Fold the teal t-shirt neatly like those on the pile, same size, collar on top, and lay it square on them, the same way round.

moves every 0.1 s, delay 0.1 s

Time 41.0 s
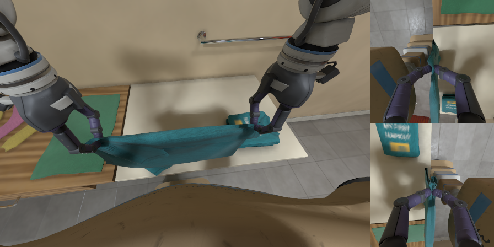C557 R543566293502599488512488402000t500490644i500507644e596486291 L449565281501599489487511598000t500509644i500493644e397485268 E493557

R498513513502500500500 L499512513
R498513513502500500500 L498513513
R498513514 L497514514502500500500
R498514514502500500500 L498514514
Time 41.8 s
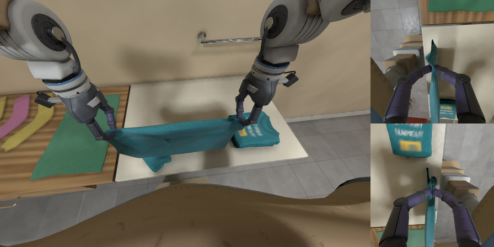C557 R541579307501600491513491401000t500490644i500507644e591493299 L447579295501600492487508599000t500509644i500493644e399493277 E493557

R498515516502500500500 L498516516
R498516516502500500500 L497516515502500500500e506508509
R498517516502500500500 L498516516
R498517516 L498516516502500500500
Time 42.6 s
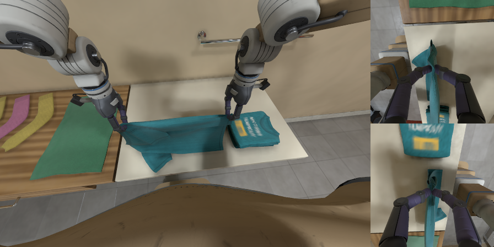C558 R539595322501600494513494401000t500490644i500507644e584503307 L445594310501600495486505599000t500509644i500493644e403502285 E493557

R498517517502500500500 L497517517
R498516516 L497516516502500500500
R498516516502501501500 L498516516
R497517517 L498517517502500500500
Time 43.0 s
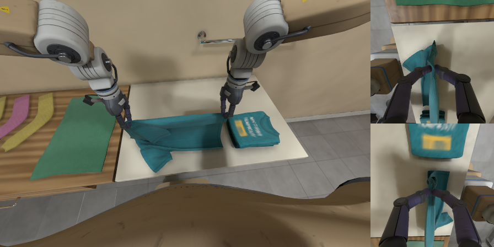C558 R538603330501600496513496401000t500490644i500507644e581509310 L444603318500600497487503599000t500509644i500493644e406508289 E493557

R498516517502500500500 L498516517
R498516516 L497516516502500500500
R498515516502500500500 L498515516502500500500
R498514516 L498514516502500500500
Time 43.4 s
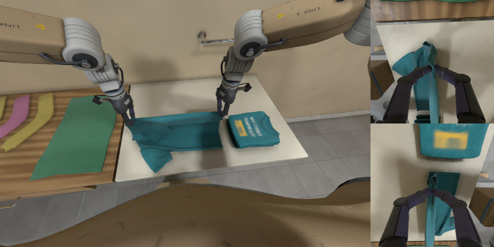C558 R537611337501600497512497401000t500490644i500507644e576515313 L443610326500600498487502599000t500509644i500493644e410514292 E493557

R498515516502500501500 L498515516502500500500
R498515516503500501500 L498515516502500500500
R498514516 L498514516e508518506
R498513515502500500500 L498513514502500500500e510520506
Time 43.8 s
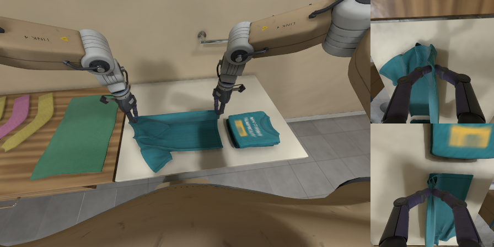C558 R536618345500600500512500401000t500490644i500507644e572520314 L442617333500600500487500599000t500509644i500493644e413520295 E493557

R498513514 L498514514
R498512514502500500500 L498513514502500500500
R498512514e489521503 L498512514e512519505
R498511513502500500500e489523502 L498510513502500501500e512518505
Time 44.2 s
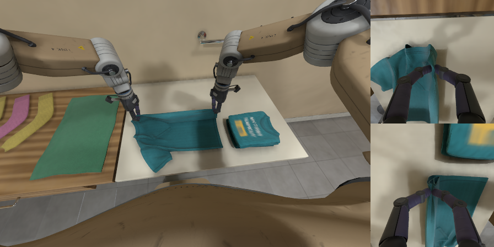C558 R535624352500600501513501401000t500490644i500507644e567527315 L441624340500600501487499599000t500510644i500493644e418528297 E493557

R498511512 L498510512e514517504
R499510512502500500500 L499510512502500500500e514519502
R499508511 L498509511502500500500e514518502
R498507511502500501500e487517499 L498508511503500500500e514516501
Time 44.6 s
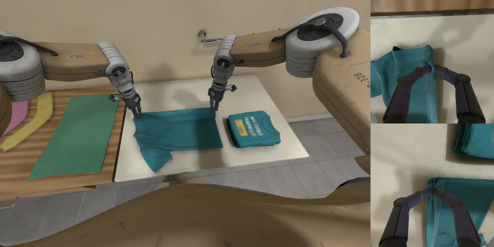C558 R534629359500600503513503401000t500490644i500507644e562533315 L440629346500600503487497599000t500510644i500493644e423534298 E493557

R499509509503500501500 L498508509
R500508509 L499507509502500501500
R499506509502500500500t500522488 L499506508502500501500
R499505508502500500500 L499506507502499500500
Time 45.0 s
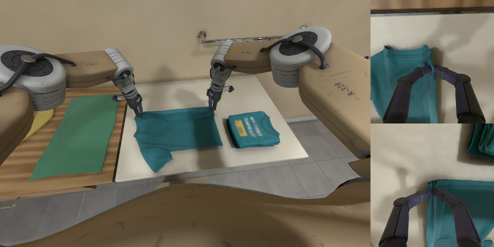C558 R534633364499600505512505401000t500490644i500507644e557540315 L440633352499600505487495599000t500510644i500493644e429540298 E493557

R499505507502500500500 L498506507502500500500
R499505506502500500500 L498505506502500500500
R500503505502500500500 L499503504502500500500
R500501502 L500501502
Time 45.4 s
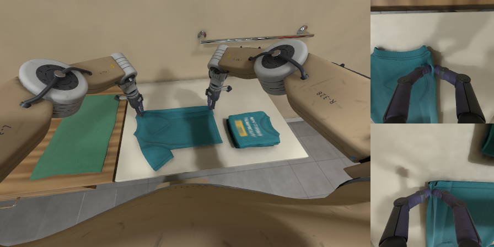C558 R533636368499600507513507401000t500490644i500507644e552544313 L439636356499600507487493599000t500510644i500493644e434546297 E493557

hold
R501498497501500500500 L500498497501500501500
R501498496
hold
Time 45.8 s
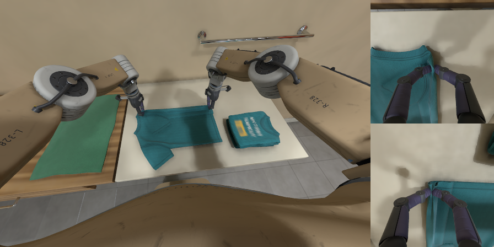C558 R533637369499600508513508401000t500490644i500507644e552545313 L439637357499600508487492599000t500510644i500493644e435546297 E493557

hold
hold
hold
R501498496 L498497495
R501497495 L498497494
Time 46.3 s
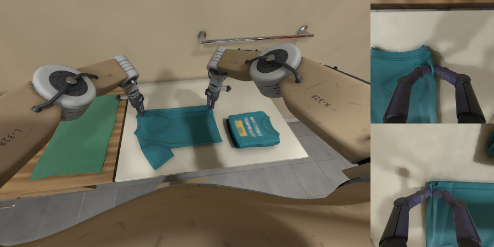C558 R533637368499600508513508401000t500490644i500507644e552544313 L439636357498600508487491599000t500510644i500493644e434546297 E493557

L499498494
hold
hold
hold
R501501499501500500500 L499501499501500500500
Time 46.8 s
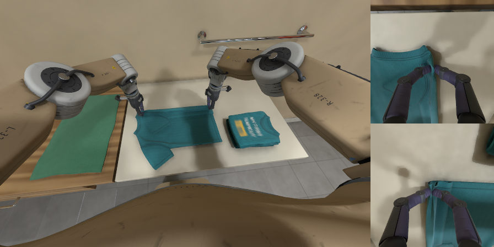C558 R533636368499600508513508401000t500490644i500507644e553544314 L439636356499600508487491599000t500510644i500493644e433545297 E493557

R501504502502500500500 L499504501502500500500
R500505503503500500500 L499504502503500500500
R500504502503500500500 L499503502503500500500
R500502501 L499502501
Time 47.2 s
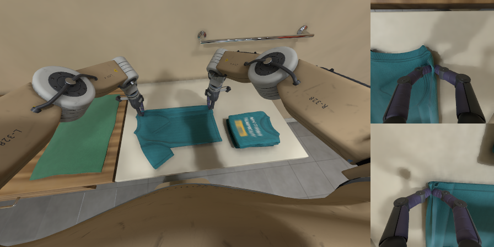C558 R533639370499599511513511401000t500490644i500507644e551547313 L438638358499599511487489599000t500510644i500493643e434548297 E493557

R501501500 L500501499
L499499498
R501499497
hold
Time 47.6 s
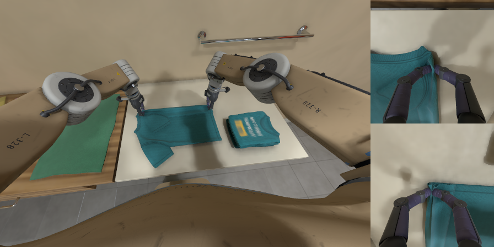C558 R533640371499599512513512402000t500490644i500507644e549549312 L438639359499599512487488598000t500510644i500493643e436550296 E493557

hold
R501498497i500471482 Li500529482
Rt500516492i500479488 L500498497t500485493i500521489
R501498498501500500500t500503498i500496498 L499498498501500500500t500497499i500505498
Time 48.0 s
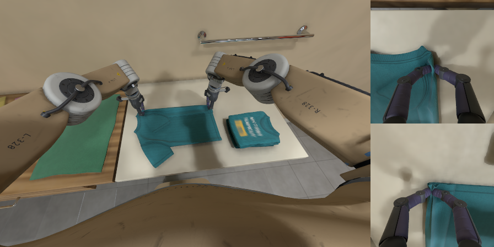C558 R533640372499599512513512402000t500490644i500507644e549549312 L438640359499599512487488598000t500510644i500493643e437550296 E493557

R501498499502500501500t500492502i500511503 L499498498502500500500t500509502i500490503
R500498499503500501500t500490502i500513503 L499497499503500500500t500510502i500487503
R500497499t500489502i500515503 L499497499503500501500t500511502i500486503
R501497499502500500500i500514502 L499497499t500507500i500490501
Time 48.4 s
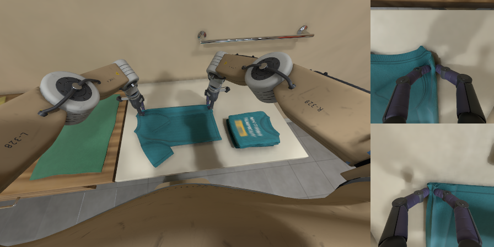C558 R532640373498599514513515402016t500482646i500515646e551548312 L438639360498599515487485598016t500518646i500485646e434549296 E493557

R501497499502500500500t500495500i500514501 L499496499502500500500t500505500i500491501
R501497500i500513501 L500496499t500503500i500491501
R500497500501500500500t500496500i500513501 L499496500t500505500i500490500
R500496499502500500500i500510500 L499495499501500500500i500492500
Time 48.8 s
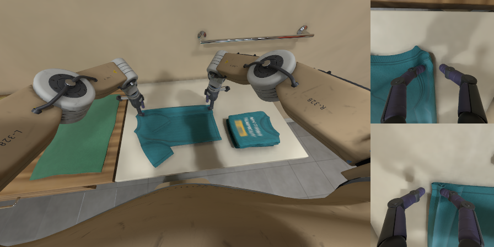C558 R532639374498599516513516402035t500476646i500527646e551548312 L438639362498599517487483598032t500524646i500475647e435549296 E493557

R501494498t500496500i500509500 L500494498502499500500t500504500i500492500
R501491498 L500491498i500497500
R501489498501500501500i500503500 L499489497501500500500i500501500
R501486496i500495500 L499486495i500504500
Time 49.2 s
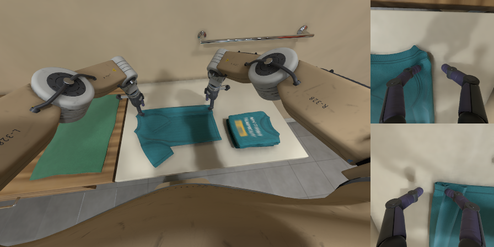C558 R532636375498598518513518402048t500472646i500536647e553545313 L438636363498598519487481597043t500528646i500468647e433546297 E493557

R501483495i500493500 L499483494
R501480493499500499500i500493500 L500480492499500500500
R502478490498500499500i500495500 L501478490498500500500
R503477486497500500500 L501478485496500500500
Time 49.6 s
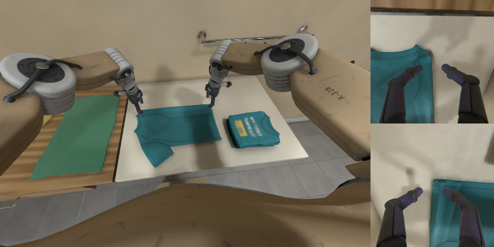C558 R532630374498598518513518402042t500471646i500530647e558537315 L438629362498598519487481597040t500528646i500472647e427538298 E493557

R503477484496500500500 L501477483496500499500
R502486487 L500485487497500499500
R501495494 L499495493
hold
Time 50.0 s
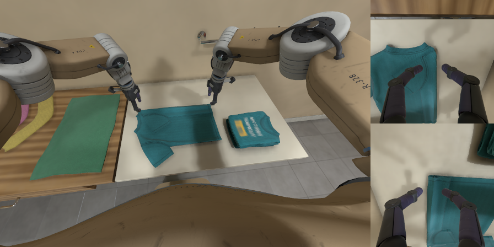C558 R533623369498599514513515402040t500471646i500528647e562532316 L438622357498599514487485598040t500528646i500472647e423533298 E493557

hold
R500498497
hold
L500499498
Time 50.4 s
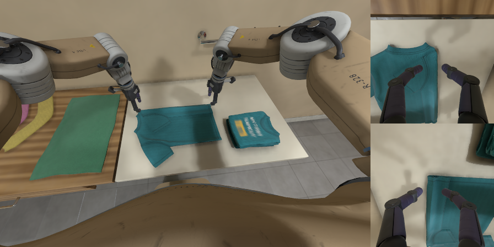C558 R533622369498599514513514402040t500471646i500528647e561532315 L439622357498599514487486598040t500528646i500472647e424533298 E493557

hold
hold
hold
R501499493499501500500t500503499i500497499 L503499491t500498499i500503499
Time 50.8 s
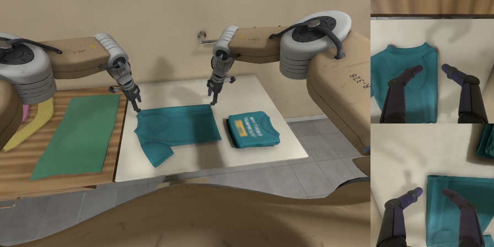C558 R533622369498599514513514402040t500471646i500528647e561532315 L439623357498599514487486598040t500528646i500472647e424533298 E493557

R502499488t500508498i500489497 L506499485499500500500t500493498i500510497
R502499485499500500500t500503499i500496499 L507499480498500500500t500497499i500504499
R502499483498499500500t500507498i500489497 L508498478t500493499i500510498
R502499482498500500500t500498501i500504502 L509499476498500500500t500502502i500497502
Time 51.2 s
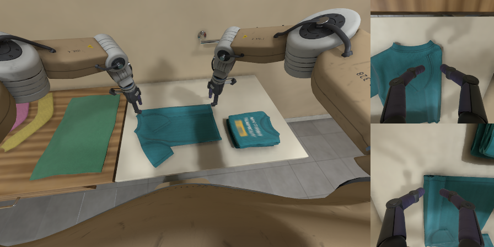C558 R534623365498599512512513402028t500477645i500521645e566531316 L441623351498599512487487598029t500524645i500478645e419531297 E493557

R502500481i500504502 L509499475t500502501
R502500479498500499500 L510499473498500499500
R503500478497500499500t500498501 L511499471497500499500
R503501478497500500500 L511500469
